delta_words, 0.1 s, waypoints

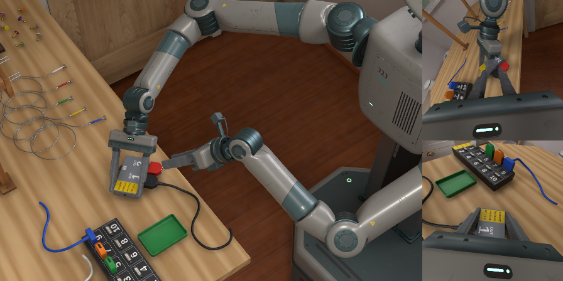R -251 1592 1046, -16 69 -70, -97 1 22, 70. L -117 1491 1073, -76 60 23, 55 41 73, 34. Camera 1614, 0 79 61, 100 1 0

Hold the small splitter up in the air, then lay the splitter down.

R down 1 tipaway 0 close 10 L right 4 down 30 near 8 tipaway 15 ccw 14 tipright 5
